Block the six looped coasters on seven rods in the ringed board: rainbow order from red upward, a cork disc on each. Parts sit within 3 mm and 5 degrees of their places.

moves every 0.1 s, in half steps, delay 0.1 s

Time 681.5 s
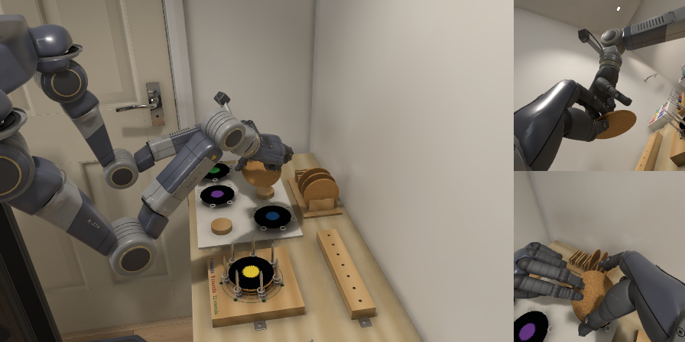C530 R497627477486585551595496532096t515488623i524604625m506606626r490541566l479539560e428638413 L490626484554539425494590543001t516461624i524446626m507446625r490458556l478458551e396647508

R498508504
hold
hold
Rt500506502i500496501m500496500
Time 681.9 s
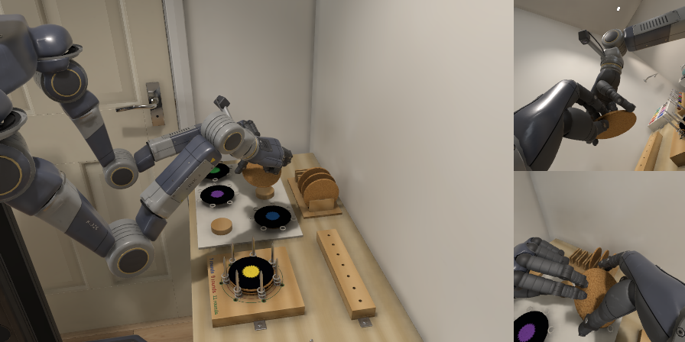C530 R496629478486585551595496532096t515488623i524604625m506606626r490541566l479539560e428638413 L490626484554539425494590543001t516461624i524446626m507446625r490458556l478458551e396647508

Rt500507502i500495501m500495500
Ri500497500
Rt501501500i500504499m500496500
Rt501500500m500496500
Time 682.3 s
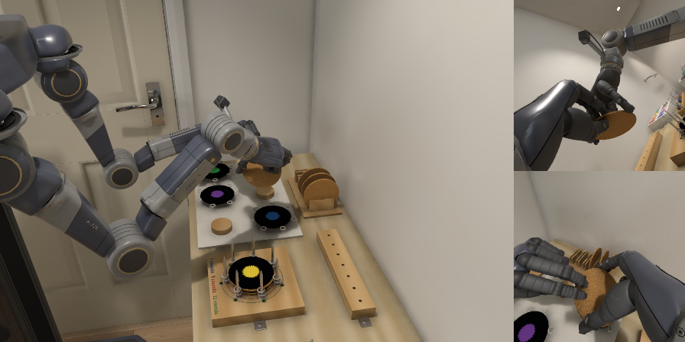C530 R496629478486585551595496532095t514490624i524599626m506602625r490541566l479539560e428638413 L490626484554539425494590543001t516461624i524446626m507446625r490458556l478458551e396647508

Rt500504501i500503499m501500500
Rt500509502i500499500m500498500r500500498l500500498
Rt500510502r500500497l501500497
Ri500498501m500496501
